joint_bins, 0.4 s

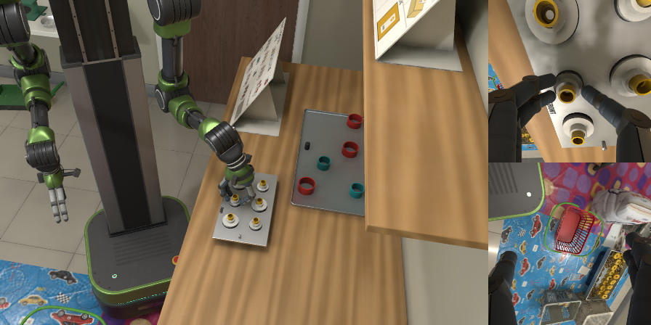R joints 0 -46 126 0 -101 0, 173 -220 784, 34 0 -94, 94 0 34, 126, tips 0 -75 146, 12 74 147, -12 74 147. L joints 13 -17 125 -18 -77 -147, 377 316 879, -2 -8 -100, 69 72 -7, 30, tips 0 23 145, 12 -24 146, -12 -24 147. Torso joints 658. Base. Camera 1271 18 2012, -66 23 -72, 31 95 3

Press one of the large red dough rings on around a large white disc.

128 128 128 128 128 128 255 128 128 128 128 128 128 128 128 128 131 133 139 129 113 124 94 128 138 128 128 121 128 128 119 128 128 128 128 128
